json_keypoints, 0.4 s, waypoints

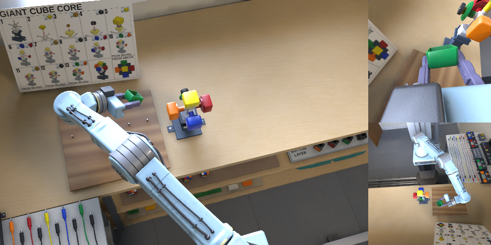R 695 167 132, 18 -91 -38, -85 -34 40, 44. Base. Camera 82 234 1336, 36 -16 -92, -28 -96 6
{"arm": {"points": [673.3, 275.7, 178.4, 722.1, 177.9, 119.5, 667.3, 156.2, 145.0]}, "base": [0.0, 0.0, 0.000]}

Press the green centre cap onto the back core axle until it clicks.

{"arm": {"points": [702.1, 229.1, 222.5, 719.0, 128.6, 154.3, 669.0, 129.8, 158.7]}, "base": [0.0, -0.1, 0.000]}
